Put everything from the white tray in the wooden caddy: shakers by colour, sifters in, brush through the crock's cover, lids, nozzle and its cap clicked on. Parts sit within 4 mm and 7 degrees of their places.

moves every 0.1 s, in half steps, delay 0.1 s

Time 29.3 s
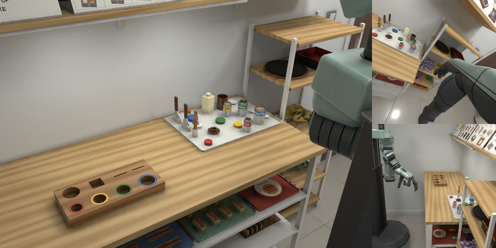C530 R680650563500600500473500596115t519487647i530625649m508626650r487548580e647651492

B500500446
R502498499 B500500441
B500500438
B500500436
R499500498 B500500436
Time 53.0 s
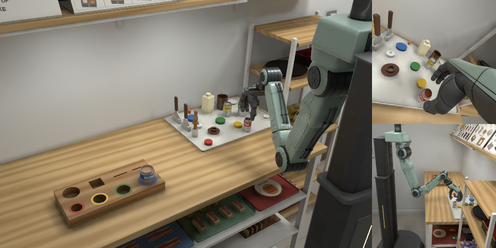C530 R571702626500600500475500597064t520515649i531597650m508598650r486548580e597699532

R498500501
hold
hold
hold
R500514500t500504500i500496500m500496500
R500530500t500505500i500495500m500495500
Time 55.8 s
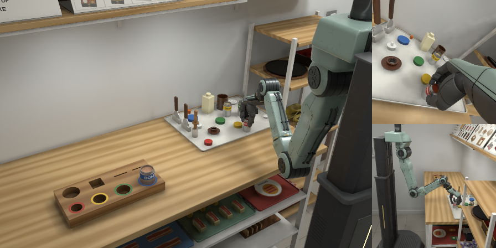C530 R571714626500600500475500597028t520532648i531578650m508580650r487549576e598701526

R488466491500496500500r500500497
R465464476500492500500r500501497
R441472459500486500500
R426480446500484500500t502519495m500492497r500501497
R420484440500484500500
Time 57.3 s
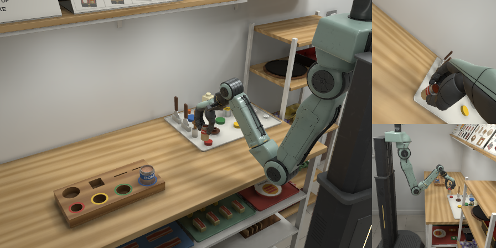C530 R517701586501600501442500582027t520532648i531578650m508579650r487551568e584701519

R417492438498486501500
R416492441498484501500
R416492441498484501500
R416492441500486500500
R418492440501484502500
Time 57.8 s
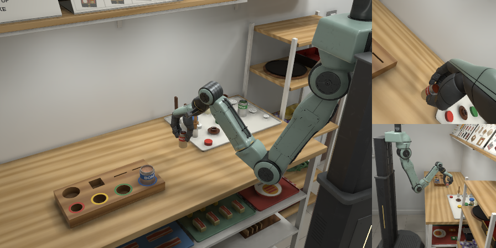C530 R493699569500600500431500573027t520532648i531578650m508579650r487551568e573698517

R417490438499484503500
R417490438498486501500
R418492440498486501500
R418492437499484503500
R422492435499484503500
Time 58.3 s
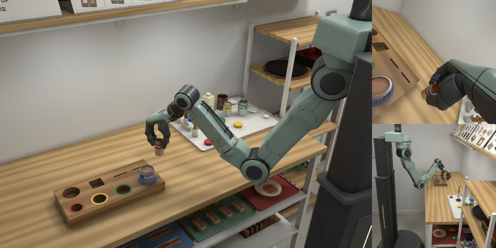C530 R470697551501600501422500562027t520532648i531578650m508579650r487551568e560693514

R424490434499484503500
R423490432499484503500
R424492431498486501500
R426492430498486501500
R429492428501484502500
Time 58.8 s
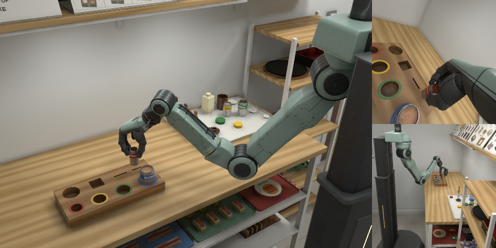C530 R448695532501600500413500550027t520532648i531578650m508579650r487551568e546686509

R430492425501484502500
R431492422499484503500
R433490421499486503500
R434490420499486503500
R435492422499484503500
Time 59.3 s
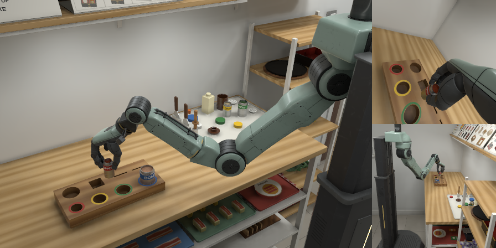C530 R429693511501600501407500537027t520532648i531578650m508579650r487551568e534677501

R437494421498484501500
R438496423498486501500
R442500430499486503500
R450508439499486503500
R469524463499490503500
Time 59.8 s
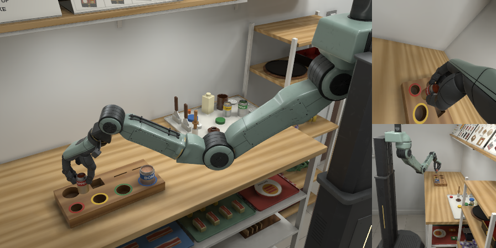C530 R411692488501600501403501523027t520532648i531578650m508579650r487551568e522664493

R486536485
R496536498498498504500
R501528502
R502516503
R499508503
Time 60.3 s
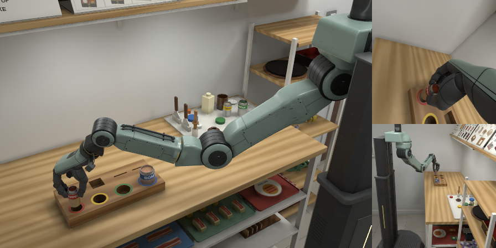C530 R407700483500600500402500517027t520532648i531578650m508579650r487551568e521662491

hold
hold
hold
R501510502502500499500
R502520503
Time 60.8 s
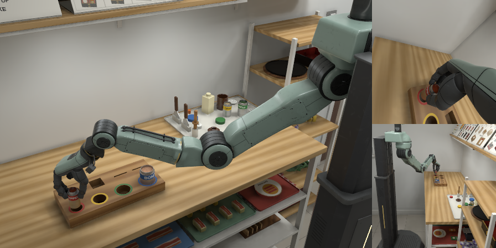C530 R407701483500600500402500518027t520532648i531578650m508579650r487551568e521662491

R501522502502500499500
R501522502
R500526500
R500532500
R500526500t503519495i498490498r500501499
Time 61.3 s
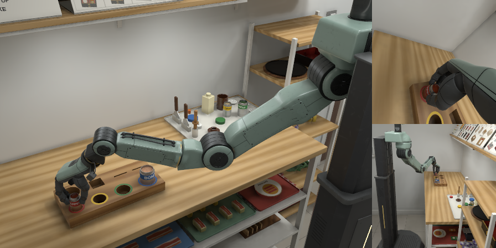C530 R407708483500600501402500518027t520532648i531578650m508579650r487551568e522663491

R500520500
R500510500
hold
hold
hold
Rt501510498i499495499m500496499
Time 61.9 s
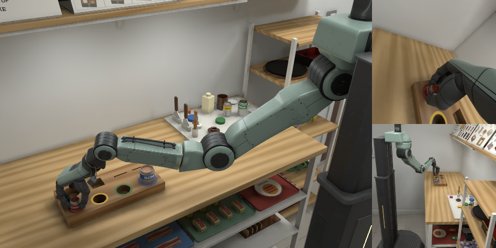C530 R407712483500600501402500518027t520531649i531578650m508578650r487552567e522664491

Rt500501500i500501500m500499500
Rt500499500m500501500
Ri500501500
Rt500500499i500501500m500501500
Rt500499500i500501500m500501500
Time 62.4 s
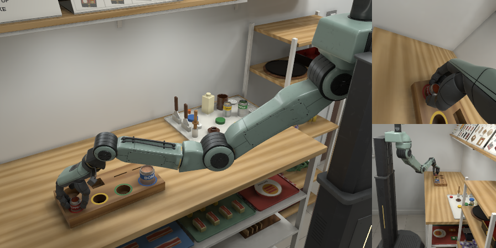C530 R407712483500600501402500518031t520529649i531579650m508580650r487552567e523664491

Rt500496500i500505500m500505500r500500501
Rt500492500i500510499m500510499r500498506
Rt500490500i500511500m500511500r500497508
Rt500492500i500509500m500509500r500497508
Rt500496500r500499506
Rt500499500r500500504
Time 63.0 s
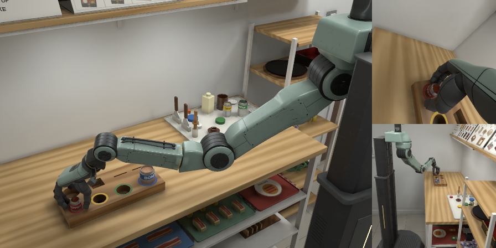C530 R407712483500600501402500518054t520519649i531592650m508592650r487548575e523664491

hold
Rr500500501
hold
R500498500
hold
R500498500
R501488502
R501470502
